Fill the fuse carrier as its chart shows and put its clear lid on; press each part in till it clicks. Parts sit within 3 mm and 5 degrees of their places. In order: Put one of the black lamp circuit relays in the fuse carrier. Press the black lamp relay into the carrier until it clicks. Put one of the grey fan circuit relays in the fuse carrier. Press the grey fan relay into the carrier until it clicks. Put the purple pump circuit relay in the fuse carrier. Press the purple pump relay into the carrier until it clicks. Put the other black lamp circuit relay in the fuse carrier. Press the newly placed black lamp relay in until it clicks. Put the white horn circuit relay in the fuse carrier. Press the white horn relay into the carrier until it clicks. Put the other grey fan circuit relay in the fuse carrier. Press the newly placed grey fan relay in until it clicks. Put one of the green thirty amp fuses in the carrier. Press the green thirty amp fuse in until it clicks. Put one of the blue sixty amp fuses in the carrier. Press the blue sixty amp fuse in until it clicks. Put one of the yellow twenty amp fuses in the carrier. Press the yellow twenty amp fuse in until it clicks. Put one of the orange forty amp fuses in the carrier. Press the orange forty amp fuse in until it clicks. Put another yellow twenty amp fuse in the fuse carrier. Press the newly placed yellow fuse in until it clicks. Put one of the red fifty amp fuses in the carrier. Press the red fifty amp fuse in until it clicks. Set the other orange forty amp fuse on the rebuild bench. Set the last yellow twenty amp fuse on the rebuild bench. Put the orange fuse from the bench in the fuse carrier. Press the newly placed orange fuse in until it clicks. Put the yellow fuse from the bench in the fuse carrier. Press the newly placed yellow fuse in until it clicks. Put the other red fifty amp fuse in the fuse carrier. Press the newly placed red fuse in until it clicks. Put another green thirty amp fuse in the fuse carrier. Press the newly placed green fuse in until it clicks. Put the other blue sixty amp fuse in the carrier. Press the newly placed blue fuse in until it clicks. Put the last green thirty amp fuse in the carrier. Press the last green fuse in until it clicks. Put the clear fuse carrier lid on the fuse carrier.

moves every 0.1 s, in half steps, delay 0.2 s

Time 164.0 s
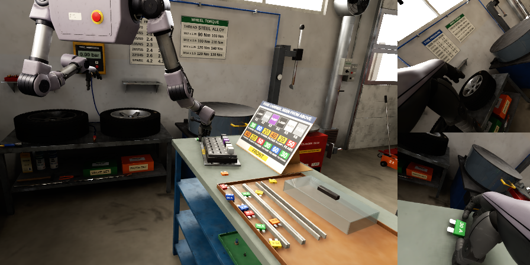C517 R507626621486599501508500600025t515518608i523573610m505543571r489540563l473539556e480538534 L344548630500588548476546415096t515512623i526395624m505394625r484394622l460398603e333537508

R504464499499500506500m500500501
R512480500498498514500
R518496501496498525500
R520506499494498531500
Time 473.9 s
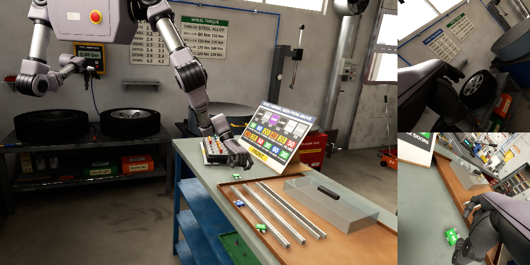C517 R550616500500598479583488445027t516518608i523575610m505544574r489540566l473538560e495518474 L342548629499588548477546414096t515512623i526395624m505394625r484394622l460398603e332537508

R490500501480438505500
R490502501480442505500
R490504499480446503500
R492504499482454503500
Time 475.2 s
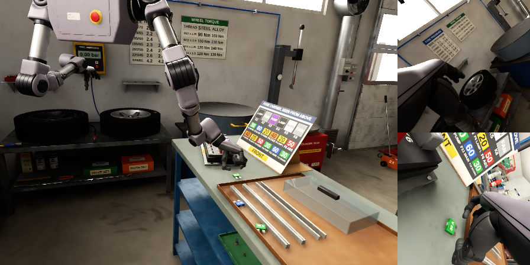C517 R548617500518590460597490521026t516518608i523574610m505544574r489540566l473538560e487516466 L342548629499588548477546414096t515512623i526395624m505394625r484394622l460398603e332537508

R507524507t500502500i500498500m500500499r500500499
R503520504t500499500i500501501m500500501r500500501l500500501
R502514502
R502510500t500499500
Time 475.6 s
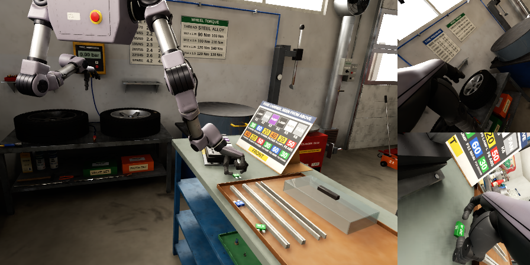C517 R550624502518590461597489521022t516521608i523571609m505544574r489540565l473538559e486521471 L342548629499588548477546414096t515512623i526395624m505394625r484394622l460398603e332537508

hold
hold
Rt501501501i500498500
Rt501505501i499495500
hold
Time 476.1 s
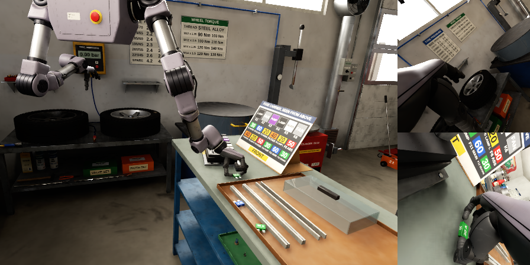C517 R550625502518590461597490521022t514521607i523572609m505544574r489540566l473538559e485522473 L342548629499588548477546414096t515512623i526395624m505394625r484394622l460398603e332537508

Ri499495500
Ri500496501
Ri500496501
Rt502499500i500499500
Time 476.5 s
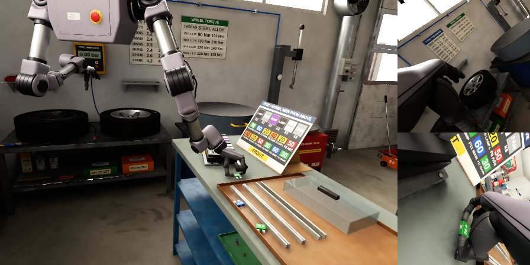C517 R550625502518590461597490521016t514525608i523566609m505544574r489540566l473538559e485522473 L342548629499588548477546414096t515512623i526395624m505394625r484394622l460398603e332537508

Rt502501499i500498498m500500498r500500498l500500499
Rt502504499i500496498m500500497r500500497l500500497
Ri500495498m500500497
Rt501505500i499494499m500500497r500500497
R500498500i499493498m500500497r500500497l500500498
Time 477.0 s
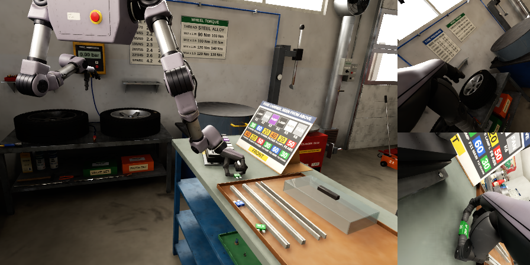C517 R550625502518590461597489521014t514526607i523565609m505544572r489540564l473538558e485523473 L342548629499588548477546414096t515512623i526395624m505394625r484394622l460398603e332537508

R500492500t502505499m500500497l500500498
R500482498t502506499m500500497r500500497l500500498
R500472498t501504499i500496499m500500497l500500498
R502460500t501502499i500497499m500500497r500501498l500501498
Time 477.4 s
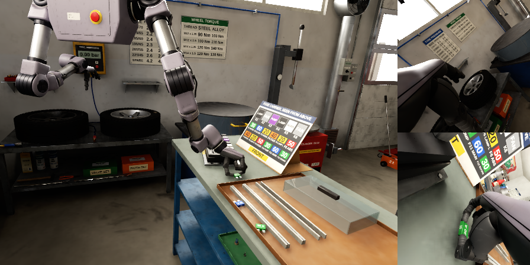C517 R550624502518590461597489521014t515526608i522564609m505544568r489540560l473538555e485522472 L341548629499588548477546414096t515512623i526395624m505394625r484394622l460398603e332537508

R500456500m500501498
R500466500m500501500r500501500l500501500
Rt500502499m500500501
hold
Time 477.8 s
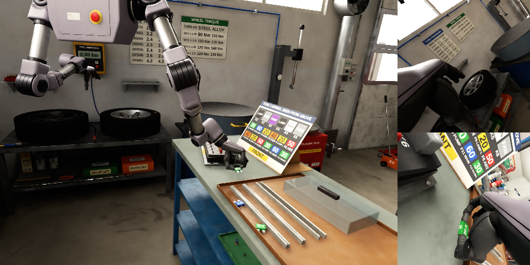C517 R550616502519590461597489521014t515526608i523565610m505544565r488541558l473538553e488517468 L342548629499588548477546414096t515512623i526395624m505394625r484394622l460398603e332537508

Rr500500501
R500500502t500503499i499495498m500500501
R497496505492494501500t501506498i500493497
R491492509482486505500t501508497i499491496m500500499r500501499l500501499
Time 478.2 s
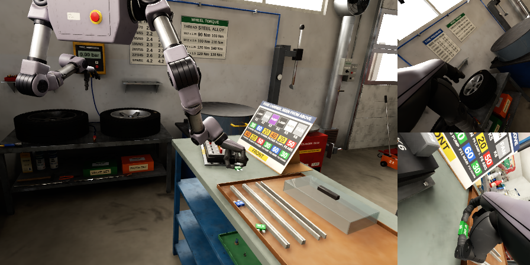C517 R550616502519590461597489521014t515526608i523565610m505544566r488541559l473539553e489515467 L342548629499588548477546414096t515512623i526395624m505394625r484394622l460398603e332537508

R488490514475480506500m500500497r500501498l500501498
R486488516471476506500t501509497i499490496
R484486518471474506500m500501498r500501498
R486486514471476506500l500501499
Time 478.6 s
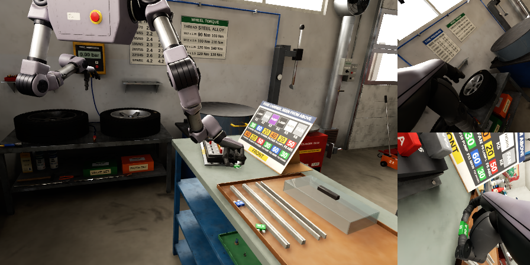C517 R548614503521585451595495532014t514526608i522564610m505544565r488542558l472540552e489516467 L342548629499588548477546414096t515512623i526395624m505394625r484394622l460398603e332537508

R486488514471476508500
R486488516469476509500
R486486516469476509500
R484486516471476508500
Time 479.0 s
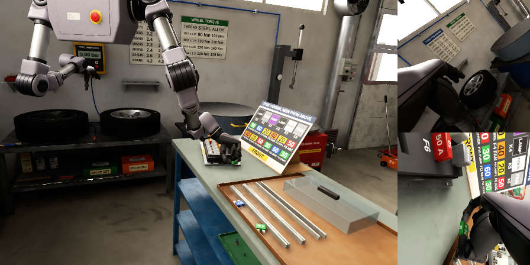C517 R545611506526575439587509548014t514526608i522564610m505545563r488543556l472540551e487517468 L342548629499588548477546414096t515512623i526395624m505394625r484394622l460398603e332537508

R484488514471476508500
R486488514469478509500
R486488514469478509500
R486486514471478508500
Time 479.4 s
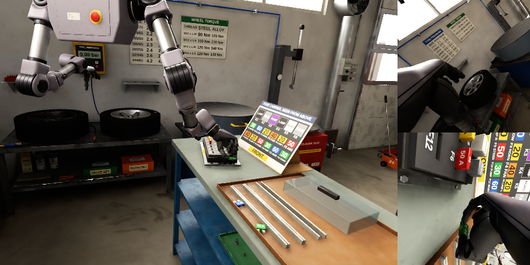C517 R543608509534562429577525559014t513526608i522564610m505545563r488543556l472541551e486519469 L342548629499588548477546414096t515512623i526395624m505394625r484394622l460398603e332537508

R486486514471476510500
R486488514471476510500
R486488514469476509500
R484488512469478509500
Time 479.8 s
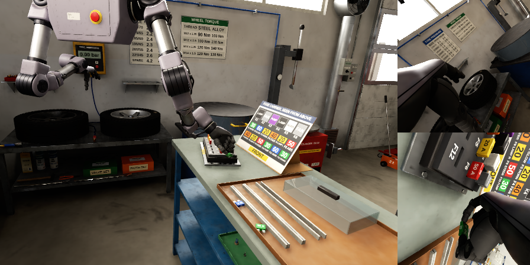C517 R540604512542549424565543563014t513526608i522564610m505545563r488543556l472541551e483522471 L341548629499588548477546414096t515512623i526395624m505394625r484394622l460398603e332537508

R484486514469478511500
R486486512471478510500
R488488514471478510500
R486490514469478511500
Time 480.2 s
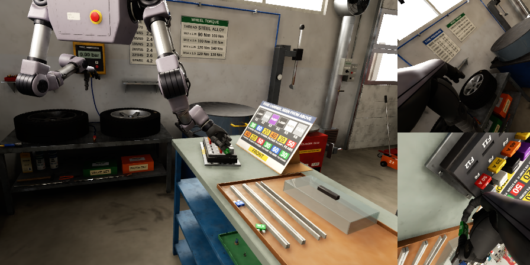C517 R537601514552535422551560561014t513526608i522564610m505545563r488543556l472541551e480525473 L342548629499588548477546414096t515512623i526395624m505394625r484394622l460398603e332537508

R486490516469478511500
R486490514471480510500
R488490514469478511500
R488490514469478511500
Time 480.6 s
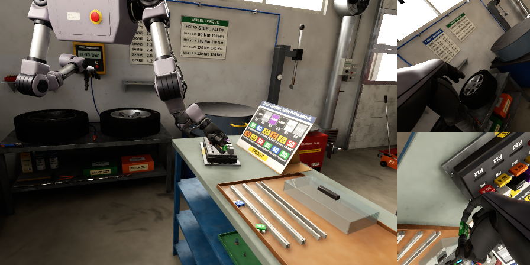C517 R535598517562523425537576554014t513526608i522564610m505545563r488543556l472541551e477527475 L342548629499588548477546414096t515512623i526395624m505394625r484394622l460398603e332537508

R488490516469478511500
R488492516471480512500
R488492518469478513500
R488492516469478513500
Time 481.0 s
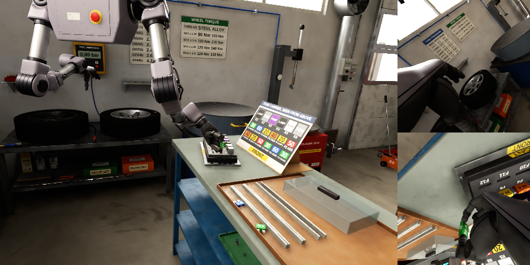C517 R533596521572513432523588541014t513526608i522564610m505545563r488543556l472541551e473530478 L341548629499588548477546414096t515512623i526395624m505394625r484394622l460398603e332537508

R488494518469478513500
R490496518471482510500
R494498511481488507500
hold
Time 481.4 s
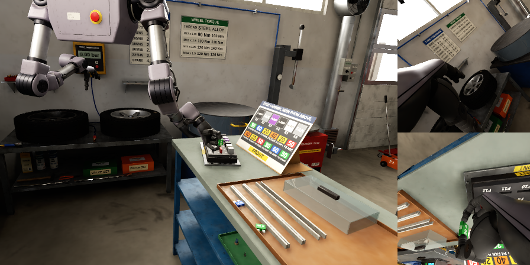C517 R531594524581506442510597524014t513526608i522564610m505545563r488543556l472541551e470533481 L342548629499588548477546414096t515512623i526395624m505394625r484394622l460398603e332537508

hold
hold
R495498509489492506500
R492498515477484511500
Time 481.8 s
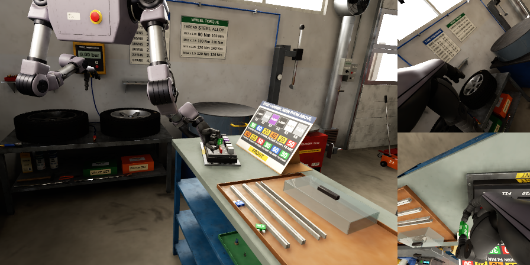C517 R530594525583504444507598518014t513526608i522564610m505545563r488543556l472541551e468534483 L342548629499588548477546414096t515512623i526395624m505394625r484394622l460398603e332537508

R489498520470480514500
R491498520469480513500
R491498522469478513500
R491498523472478514500
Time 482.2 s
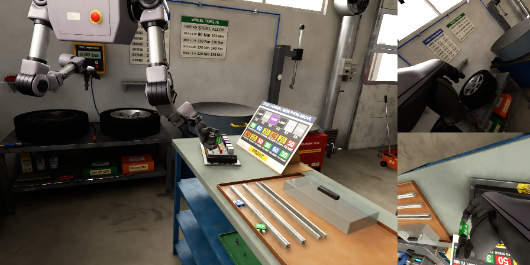C517 R529594529588503453498600503014t513526608i522564610m505545563r488543556l472541551e466535485 L342548629499588548477546414096t515512623i526395624m505394625r484394622l460398603e332537508

R491500522472480514500
R493500521470480514500
R493500523470480514500
R493500523472480514500
